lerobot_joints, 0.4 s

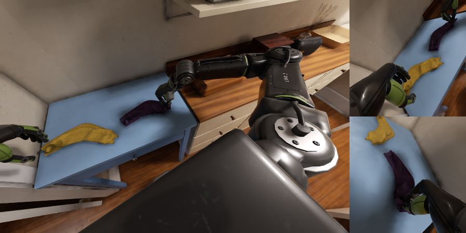R joints 81 64 -92 122 66 -55 28, 423 -198 174, -8 -6 -99, 81 58 -10, 0, tips 15 38 126, 21 52 126, 4 50 125, -13 46 122, -28 49 109. L joints 33 65 -13 128 77 -84 12, 402 266 285, 0 1 -100, -84 54 0, 41, tips 15 -19 124, 21 -75 125, 4 -74 125, -13 -75 122, -28 -77 109. Torso joints 412. Base. Camera 80 -37 640, 46 -29 -84, -53 -85 0
{"right_j1.pos": 80.7, "right_j2.pos": 64.1, "right_j3.pos": -92.3, "right_j4.pos": 121.9, "right_j5.pos": 66.4, "right_j6.pos": -55.0, "right_j7.pos": 28.1, "right_grip.pos": 0, "right_thumb_x.pos": 14.6, "right_thumb_y.pos": 38.3, "right_thumb_z.pos": 125.7, "right_index_x.pos": 21.1, "right_index_y.pos": 51.6, "right_index_z.pos": 126.0, "right_middle_x.pos": 4.4, "right_middle_y.pos": 50.5, "right_middle_z.pos": 125.4, "right_ring_x.pos": -12.8, "right_ring_y.pos": 46.4, "right_ring_z.pos": 122.0, "right_little_x.pos": -27.8, "right_little_y.pos": 49.1, "right_little_z.pos": 109.3, "left_j1.pos": 32.7, "left_j2.pos": 64.7, "left_j3.pos": -13.0, "left_j4.pos": 127.6, "left_j5.pos": 76.8, "left_j6.pos": -84.1, "left_j7.pos": 11.9, "left_grip.pos": 42, "left_thumb_x.pos": 15.1, "left_thumb_y.pos": -18.8, "left_thumb_z.pos": 124.3, "left_index_x.pos": 21.2, "left_index_y.pos": -74.8, "left_index_z.pos": 124.9, "left_middle_x.pos": 4.4, "left_middle_y.pos": -74.2, "left_middle_z.pos": 125.5, "left_ring_x.pos": -12.8, "left_ring_y.pos": -75.0, "left_ring_z.pos": 122.0, "left_little_x.pos": -28.0, "left_little_y.pos": -76.7, "left_little_z.pos": 109.4, "t1.pos": 412.0, "forward.pos": 0.0, "left.pos": 0.0, "turn_left.pos": 0.0}

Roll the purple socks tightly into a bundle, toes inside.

{"right_j1.pos": 85.8, "right_j2.pos": 43.7, "right_j3.pos": -93.8, "right_j4.pos": 100.8, "right_j5.pos": 82.8, "right_j6.pos": -75.5, "right_j7.pos": 20.1, "right_grip.pos": 0, "right_thumb_x.pos": 17.1, "right_thumb_y.pos": 61.3, "right_thumb_z.pos": 116.8, "right_index_x.pos": 19.8, "right_index_y.pos": 38.6, "right_index_z.pos": 121.0, "right_middle_x.pos": 4.7, "right_middle_y.pos": 45.3, "right_middle_z.pos": 122.9, "right_ring_x.pos": -12.8, "right_ring_y.pos": 46.4, "right_ring_z.pos": 122.1, "right_little_x.pos": -27.8, "right_little_y.pos": 49.6, "right_little_z.pos": 109.3, "left_j1.pos": 32.7, "left_j2.pos": 64.7, "left_j3.pos": -13.0, "left_j4.pos": 127.6, "left_j5.pos": 76.8, "left_j6.pos": -84.1, "left_j7.pos": 11.9, "left_grip.pos": 42, "left_thumb_x.pos": 14.9, "left_thumb_y.pos": -18.1, "left_thumb_z.pos": 124.1, "left_index_x.pos": 20.8, "left_index_y.pos": -74.7, "left_index_z.pos": 124.8, "left_middle_x.pos": 4.6, "left_middle_y.pos": -74.4, "left_middle_z.pos": 125.4, "left_ring_x.pos": -12.7, "left_ring_y.pos": -75.1, "left_ring_z.pos": 121.9, "left_little_x.pos": -27.9, "left_little_y.pos": -76.8, "left_little_z.pos": 109.4, "t1.pos": 412.0, "forward.pos": 0.0, "left.pos": 0.0, "turn_left.pos": 0.0}
